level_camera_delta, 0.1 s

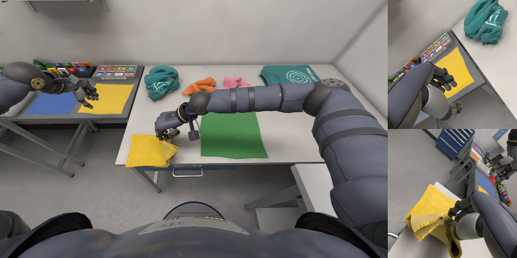R -111 489 291, -15 99 0, -99 -15 -1, 0, tips 20 46 122, 22 60 126, 3 51 124, -12 49 121, -28 51 109. L -420 423 423, 0 100 0, 1 0 -100, 31, tips 15 -24 124, 21 -70 125, 4 -70 125, -12 -71 122, -28 -73 109. Base. Head 0 56. Camera 1426, 0 83 56, 100 0 0

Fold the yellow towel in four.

R474490499500500499500t502533479i498472487m502491495r500500500l500500500 L500500500500500500501t500500500i499500500m500500500r500499500l500500500 B500500500
